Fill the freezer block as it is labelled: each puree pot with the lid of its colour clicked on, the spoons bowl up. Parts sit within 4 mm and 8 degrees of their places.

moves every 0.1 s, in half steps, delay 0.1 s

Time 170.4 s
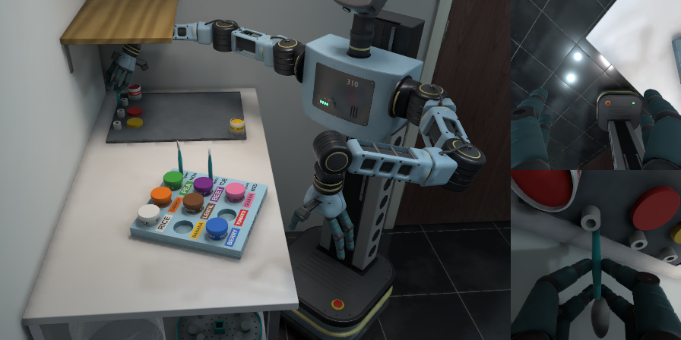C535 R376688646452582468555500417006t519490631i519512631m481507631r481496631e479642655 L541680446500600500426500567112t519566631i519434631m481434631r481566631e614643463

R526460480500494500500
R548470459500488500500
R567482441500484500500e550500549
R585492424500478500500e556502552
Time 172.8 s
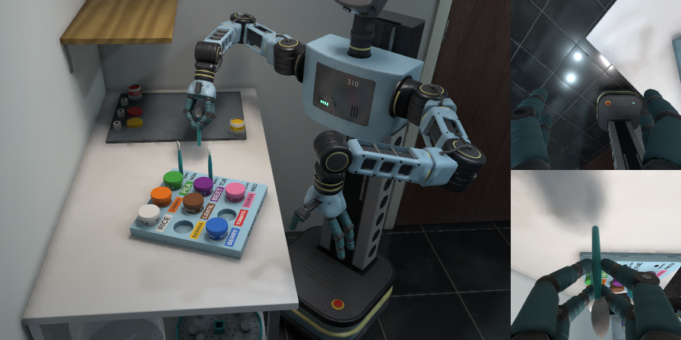C535 R463680563487582445598501479006t519490631i519512631m481507631r481496631e493639668 L541680446500600500426500567112t519566631i519434631m481434631r481566631e614642463

R594496403498474499500
R592498402498474499500
R592496399498474499500
R589496397498474499500
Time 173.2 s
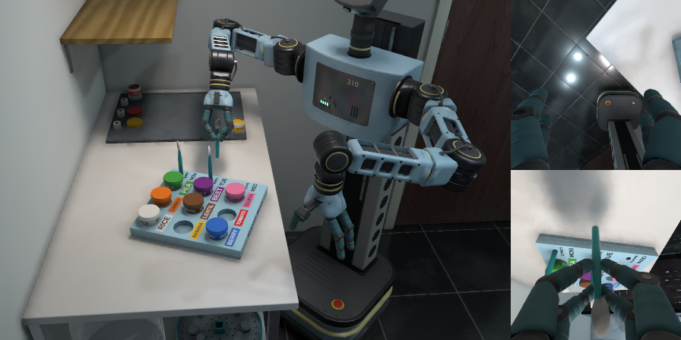C535 R478679546496582443600500494006t519490631i519512631m481507631r481496631e479641655 L541680446500600500426500567112t519566631i519434631m481434631r481566631e614642463

R584496396498474499500e429514370
R571496396498476499500e444508367
R558496403497478500500
R540498422499484502500
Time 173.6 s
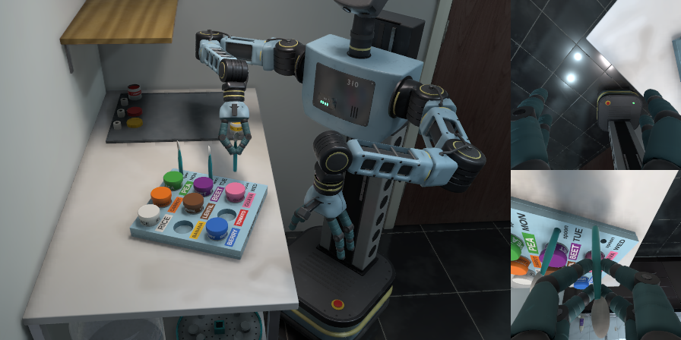C535 R492679528505582443600500508006t519490631i519512631m481507631r481496631e466643634 L541680446500600500426500567112t519566631i519434631m481434631r481566631e614643463

R525498446499488502500
R511498470
hold
hold
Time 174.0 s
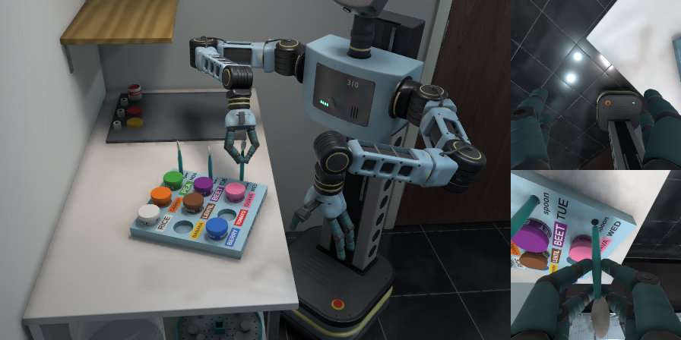C535 R496679518508582444599500515006t519490631i519512631m481507631r481496631e463644620 L541680446500600500426500567112t519566631i519434631m481434631r481566631e614643463

R502498501498500499500
hold
hold
R499508502
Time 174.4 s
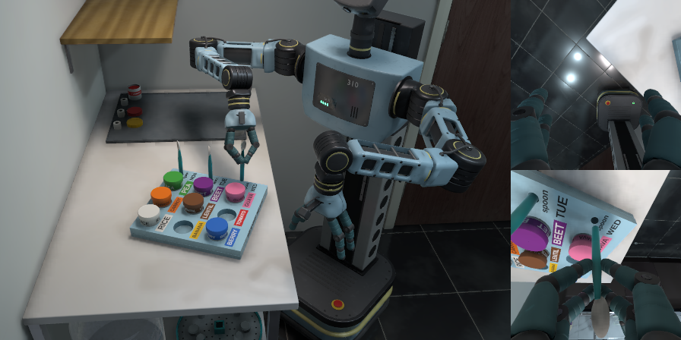C535 R496679518509582443599500515006t519490631i519512631m481507631r481496631e463644620 L542680446500600500426500567112t519566631i519434631m481434631r481566631e614643463

R499516502
R499524502
R502526501
R502528501
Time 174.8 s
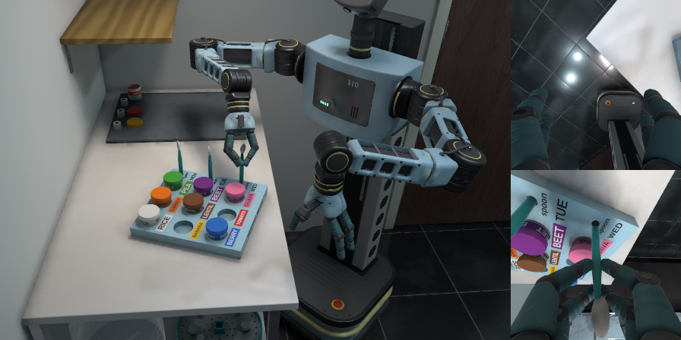C535 R496682518509582443599500515006t519490631i519512631m481507631r481496631e463645620 L541680446500600500426500567112t519566631i519434631m481434631r481566631e614643463

R502528501
R500526503
R499524502
hold
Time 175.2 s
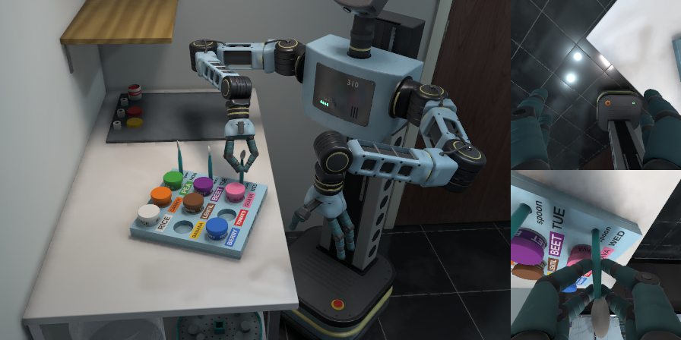C535 R496687518509582443599500515006t519490631i519512631m481507631r481496631e463647620 L541680446500600500426500567112t519566631i519434631m481434631r481566631e614643463

hold
hold
hold
Rt500506498i500490496m500492497r500508496
